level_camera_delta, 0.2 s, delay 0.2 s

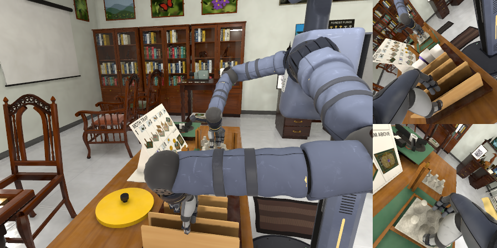R 128 450 1042, 0 100 0, 27 1 96, 60, tips 16 8 125, 21 80 125, 4 85 125, -12 77 122, -28 90 109. L -4 381 427, 0 100 0, -19 0 -98, 19, tips 15 -30 124, 24 -64 126, 6 -64 125, -10 -40 66, -21 -39 60. Base. Camera 501, -1 30 95, 100 2 0

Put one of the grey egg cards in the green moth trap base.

R501502503501500501485t500511499i500494499m501494499r500500500l500500500 L500500500500500500501t500501500i500501500m500500500r500500499l500500500 B500500500
